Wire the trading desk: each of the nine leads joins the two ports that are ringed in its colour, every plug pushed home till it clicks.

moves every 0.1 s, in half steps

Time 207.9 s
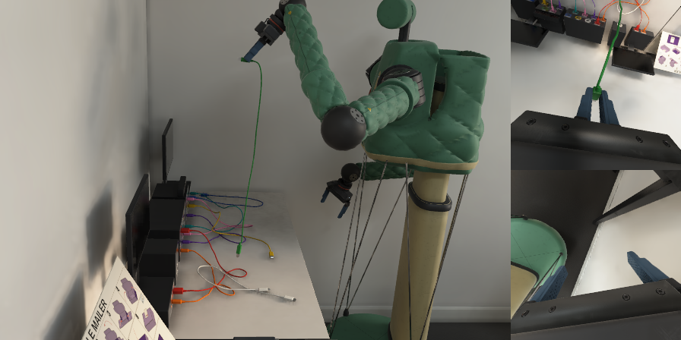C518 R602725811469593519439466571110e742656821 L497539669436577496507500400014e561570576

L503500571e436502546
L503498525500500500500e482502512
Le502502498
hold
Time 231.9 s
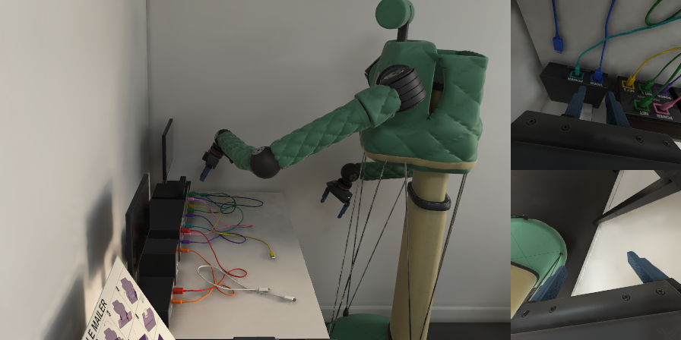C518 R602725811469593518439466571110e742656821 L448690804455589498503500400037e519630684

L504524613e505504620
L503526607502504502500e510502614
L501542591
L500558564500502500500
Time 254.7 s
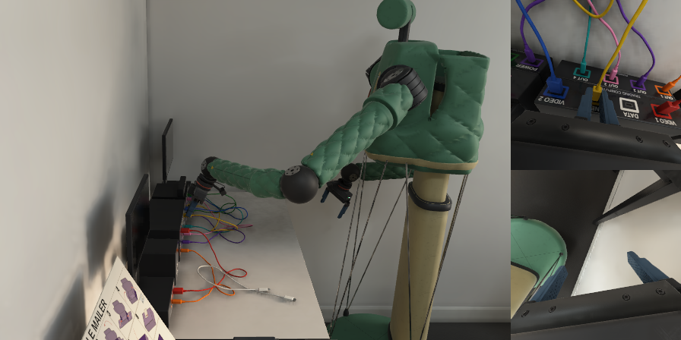C518 R602725811469593519439466571110e742657821 L444696709457590497507500400014e543625613

hold
L502498502500500500517
hold
hold
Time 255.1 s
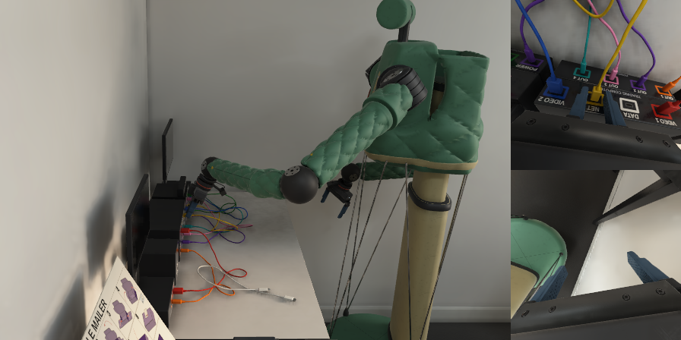C518 R602725811469593519439466571110e742657821 L444696710457590497507500400031e543625613

hold
L504490501
L516470502
L532446502e503478480
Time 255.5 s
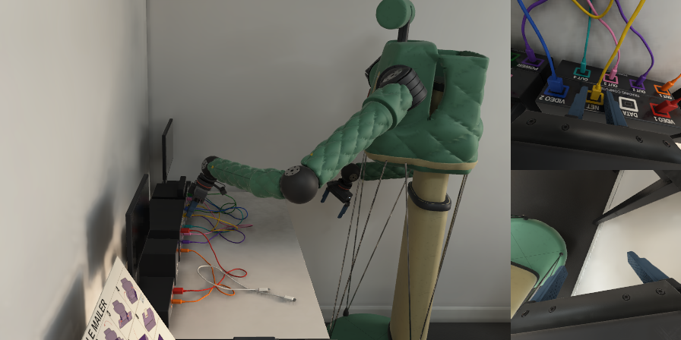C518 R602725811469593519439466571110e742656821 L445694709457590497507500400031e543624612

L547430494500510500500e513464459
L557430481500522500500e525458443
L558460459500540500500e546456423
L556492439500558500500e561452413
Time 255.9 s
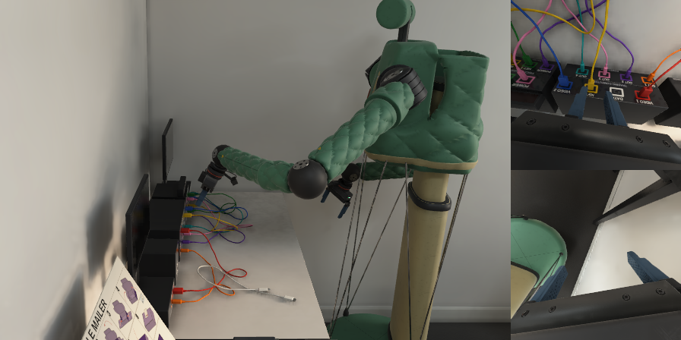C518 R602725811469593518439466571110e742656821 L456682705457590504491500400031e549615600

L554506426500568500500e570446412
L554508426500570500500e569442420
L553508428500570500500
L551506430500568500500
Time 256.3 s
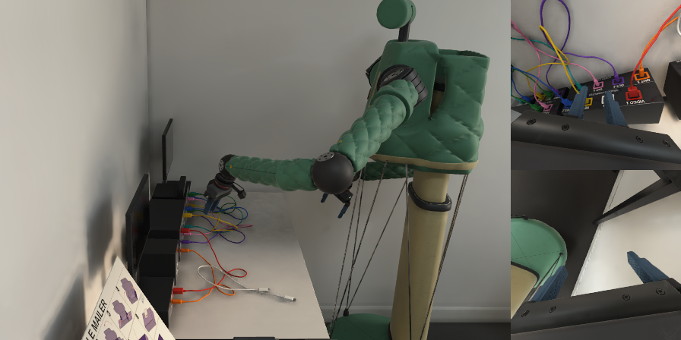C518 R602724810469593519439465571110e742656821 L467684689464590524443499418031e564603582

L549504432502566500500
L551504430500566498500
L551502432500564500500
L551500432500564500500
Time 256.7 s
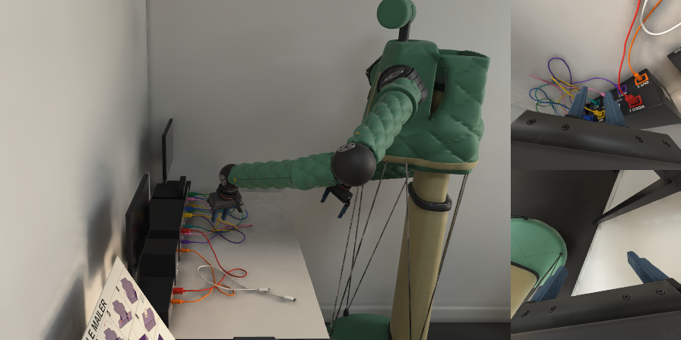C518 R602725811469593519439466571110e742656821 L478685674480590538411500454031e575593572

L551500430500566500500
L551498430500568500500
L553500428500570500500
L553504432500568500500
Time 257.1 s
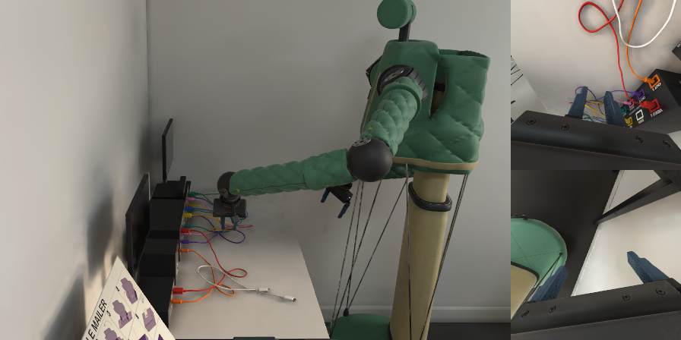C518 R602725811469593519439466571110e742656821 L489686658501590544400500503031e583588567

L551510430500568500500
L551512430500568500500e507490495
L553516430500568500500
L553516428498568500500
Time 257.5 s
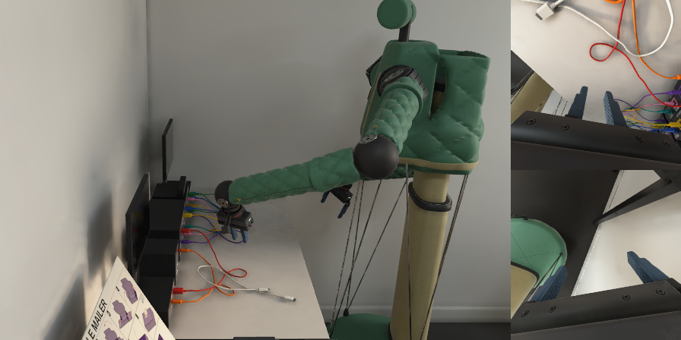C518 R602725811469593519439466571110e742657821 L500689642522590538414499551031e587586565

L553516428498568500500
L551514428500568500500
L554512426500570500500
L551510430498568500500
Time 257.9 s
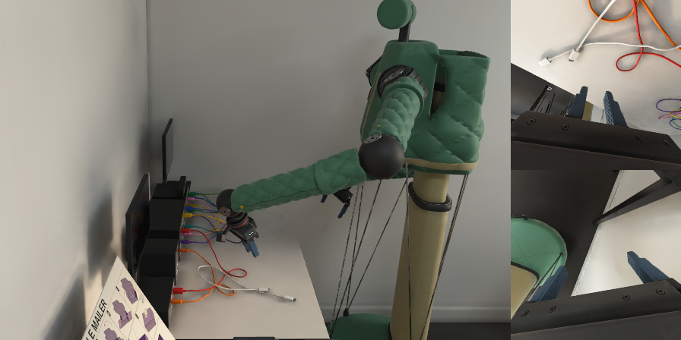C518 R602725811469593519439466571110e742657821 L511693626538590522450499587031e590585564

L546526439498558500500
L539546448500550500500
L524556469500530500500e489514507
L509556489498512500500
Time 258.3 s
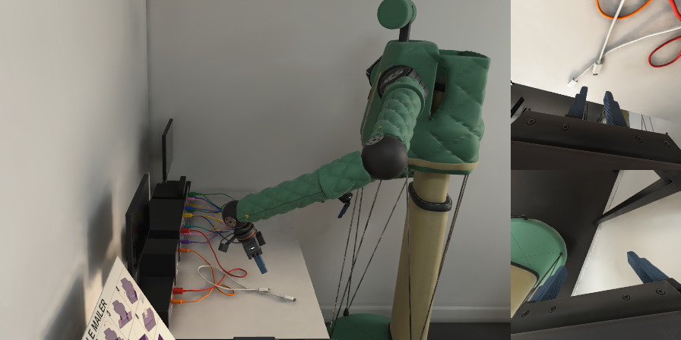C518 R602725811469593519439466571110e742657821 L519702615543590508483499599031e590586564

L502536498
L502512502
L500496500500500502500
L502494502
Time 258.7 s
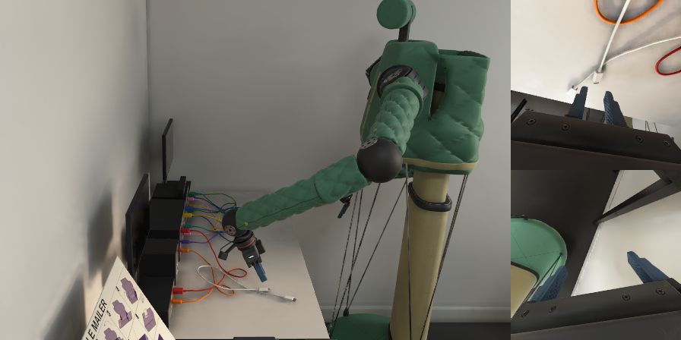C518 R602725811469593519439466571110e742657821 L519707614544590507485500599031e589588565

hold
hold
hold
L500496502
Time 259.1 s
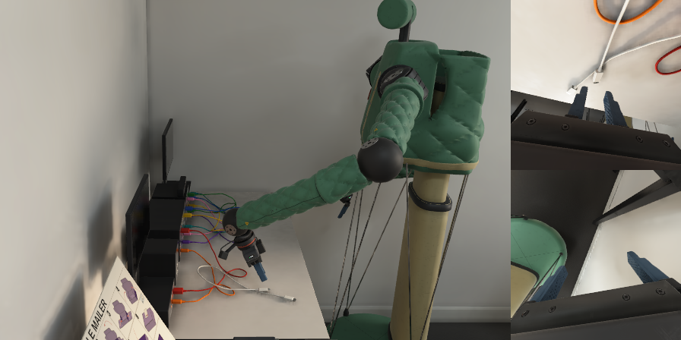C518 R602725811469593519439466571110e742657821 L519707615543590507485500599031e589588565

hold
hold
hold
L504502501486500498500
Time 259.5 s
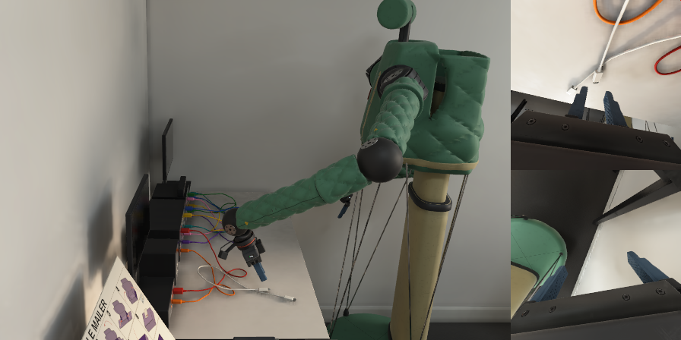C518 R602725811469593519439466571110e742657821 L519707614544590505485501599031e589588565

L506510501474502497500
L504520502468502496500
L504528502468502496500
L504534502480502497500
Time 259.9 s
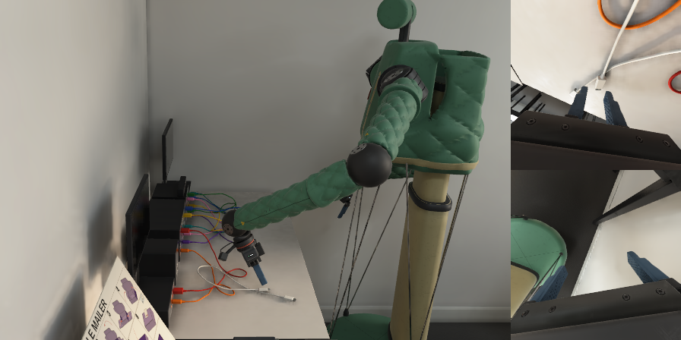C518 R602725811469593519439466571110e742657821 L519713615546587486486523596031e583593568

L504534502
L504520501
L504504501500500500500
hold
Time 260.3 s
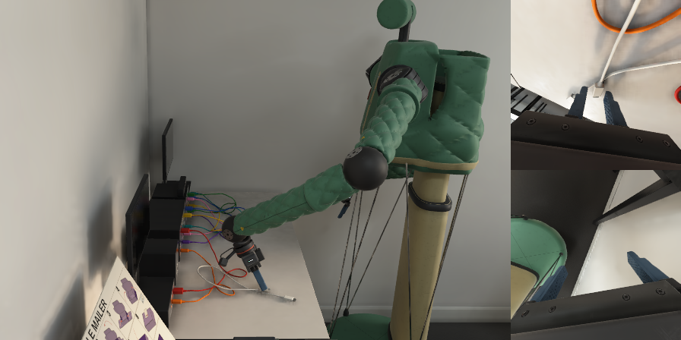C518 R602725810469593519439466571110e742656821 L519717614547587484487524596031e581596570

hold
L501496504500500500469
hold
hold
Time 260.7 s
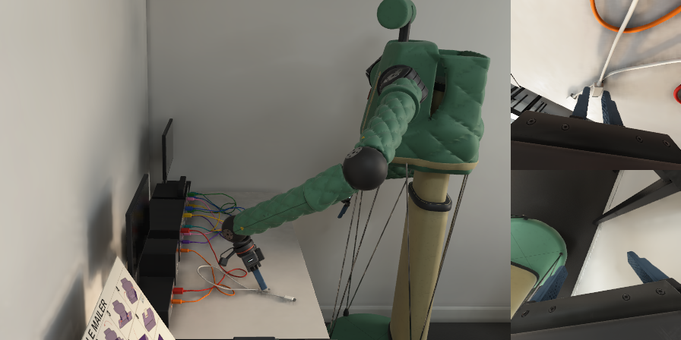C518 R602725811469593519439466571110e742657821 L519717615547587484487524596016e581596570

hold
hold
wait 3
L502466500
L500434500
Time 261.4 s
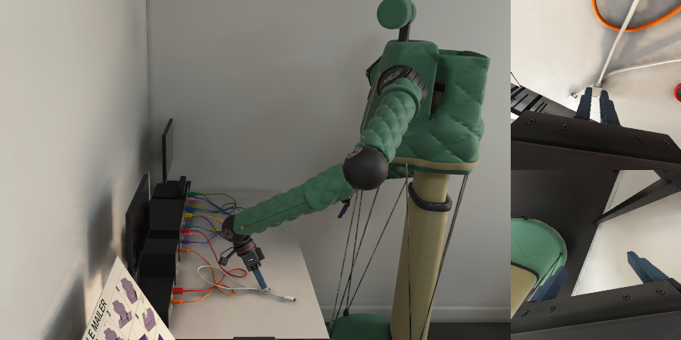C518 R602725811469593519439466571110e742657821 L520715614547587484487524596016e582595569

L498412502500496500500
L496406503500488500500
L481424508502466500500e505468491
L462450513504444501500e496482498
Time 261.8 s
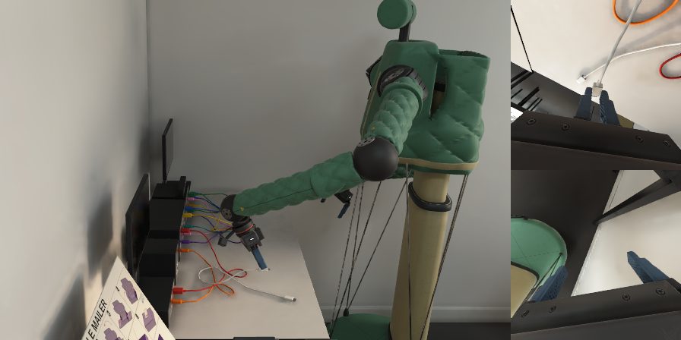C518 R602725811469593519439465571110e742656821 L517697615547588491475524594016e586587566

L452468516506432501500
L454478516506430503500
L456482515505430505500
L454480516503428504500
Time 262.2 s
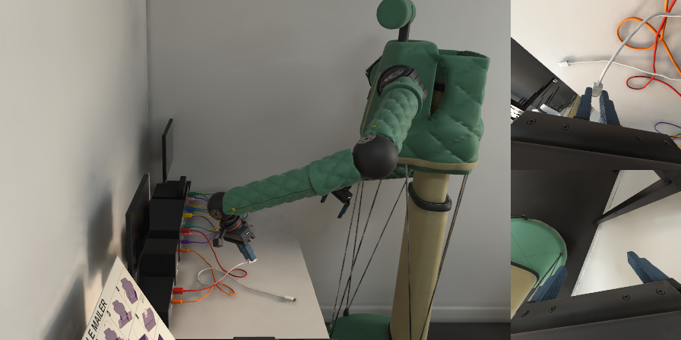C518 R602725810469593519439466571110e742657821 L507692618544588519431519570016e586586566

L454480516503430504500
L454484516503430506500
L452488514501430506500
L452490516501430506500
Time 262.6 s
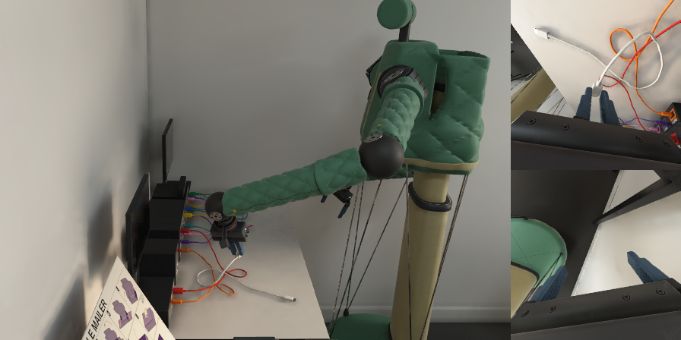C518 R602725811469593519439466571110e742657821 L497690621528589537407516532016e589585564

L452492516501430506500e513490494
L454494514499430506500e513488494
L452496514497430506500e511492495
L454498516497430506500e506494497
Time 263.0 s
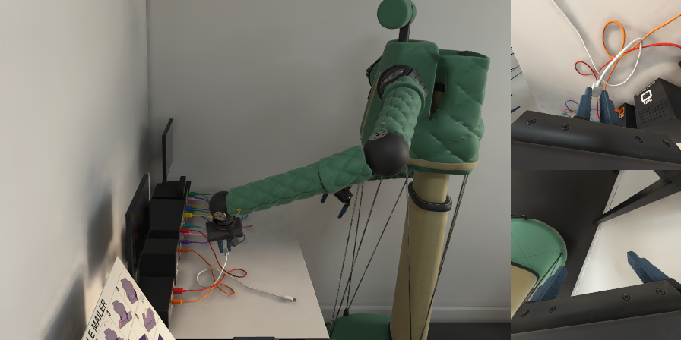C518 R602725811469593519439466571110e742656821 L485689624499589545404512473016e592583563

L454498516497430506500
L454500516497430506500
L454502516497432506500
L458504515495438505500
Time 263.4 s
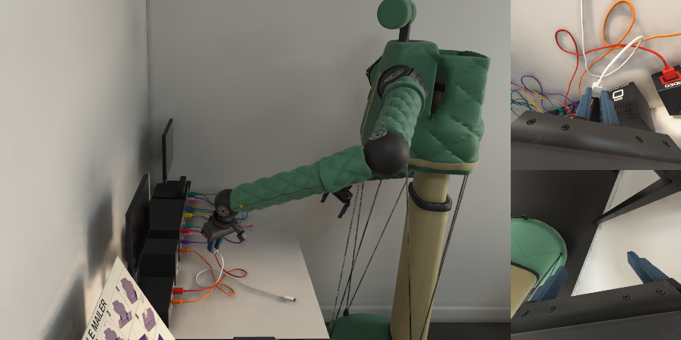C518 R602725811469593519439466571110e742657821 L475690627474590536429508430016e591583563

L458506513496440503500
L460508513496440503500
L462508513496438501500e475544519
L458510515496434501500e475564525
